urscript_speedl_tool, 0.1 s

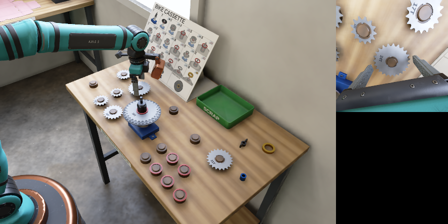R -123 753 974, 0 100 0, 14 0 99, 110. Base. Camera 789, 0 69 73, 100 0 0

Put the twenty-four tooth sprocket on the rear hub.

speedl(in_tool([0.002, 0.003, 0.012, 0.00, 0.00, 0.00]), a=5)
rq_move(1)
set_base([0.000, 0.000, 0.00])
